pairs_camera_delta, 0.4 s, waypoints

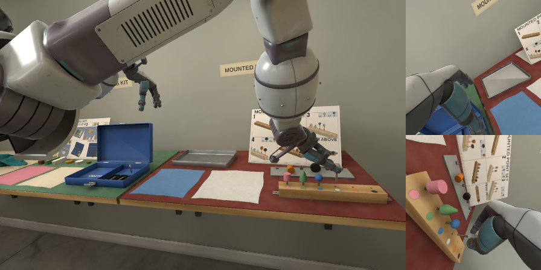R 445 106 742, 78 62 -10, 32 -25 91, 5, tips 22 40 154, 24 74 155, 8 56 78. L -247 -137 1022, 10 97 21, -32 23 -92, 119, tips 22 14 152, 30 -130 154, 6 -130 154. Base. Camera 412, -9 -97 -21

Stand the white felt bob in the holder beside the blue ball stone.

R: position x=+1 y=+9 z=+2 rotation rx=-1.4 ry=-0.7 rz=-0.8 grip=-5 thumb thumb_x=+2 thumb_y=+8 thumb_z=-2 index index_x=+1 index_y=-9 index_z=-2 middle middle_x=+0 middle_y=-1 middle_z=+1 | L: position x=+0 y=+0 z=+0 | base forward=+0 left=+0 turn_left=+0.0
